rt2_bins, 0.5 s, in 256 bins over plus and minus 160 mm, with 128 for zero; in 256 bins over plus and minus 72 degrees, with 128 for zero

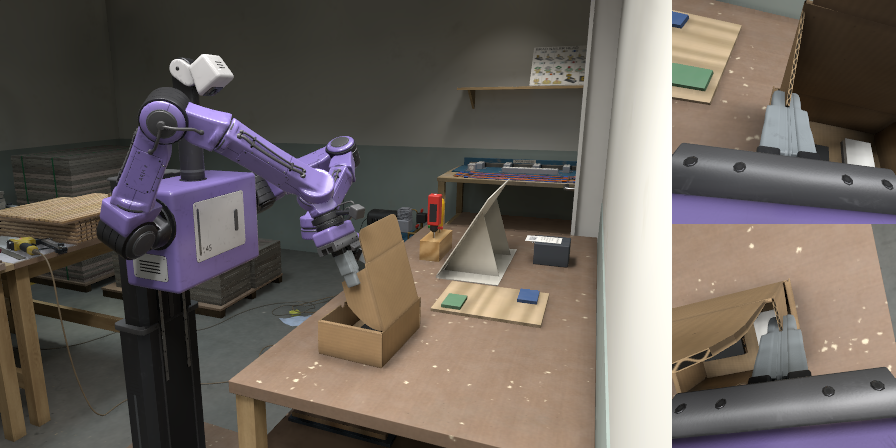R 531 -71 185, 44 -3 -90, -8 -100 -1, 2. L 518 139 153, 91 1 -40, 1 -100 2, 2. Base. Camera 997 -1088 574, -43 87 -23, 90 44 -1

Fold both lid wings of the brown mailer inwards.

0 106 126 106 123 97 135 247 115 132 103 130 97 121 247 128 128 128
